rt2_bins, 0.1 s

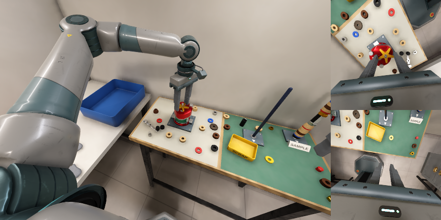R 435 -246 1047, 0 0 -100, 8 -100 0, 29. L 587 173 922, 0 0 -100, -93 38 0, 59. Base. Camera 129 36 1319, 66 33 -67, 44 -90 0

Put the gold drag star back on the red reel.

0 128 128 128 128 128 128 198 129 128 128 128 128 85 157 128 128 128
